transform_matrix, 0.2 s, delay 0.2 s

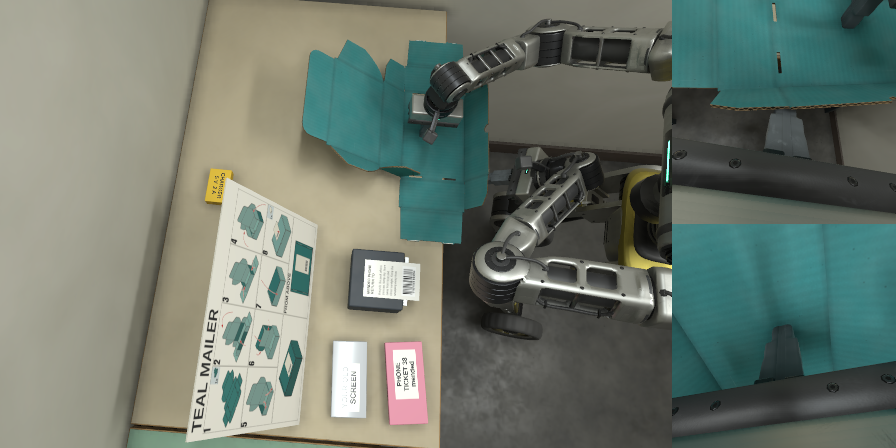R 484 -121 15, 4 1 -100, 99 16 4, 0. L 326 -26 40, 66 -8 -75, -11 -99 0, 0. Base. Camera 581 426 1011, 5 -27 -96, -97 -23 1
right matrix: -0.162 0.986 0.043 0.484 0.987 0.161 0.011 -0.121 0.004 0.044 -0.999 0.015; gripper: 0.000
left matrix: 0.747 -0.113 0.655 0.326 -0.084 -0.994 -0.075 -0.026 0.660 0.001 -0.752 0.040; gripper: 0.000
base: 0.000 0.000 0.000

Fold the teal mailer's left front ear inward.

right matrix: -0.163 0.986 0.038 0.482 0.987 0.163 0.007 -0.122 0.001 0.039 -0.999 0.007; gripper: 0.001
left matrix: 0.725 -0.312 0.615 0.351 -0.224 -0.950 -0.218 0.015 0.652 0.020 -0.758 0.043; gripper: 0.001
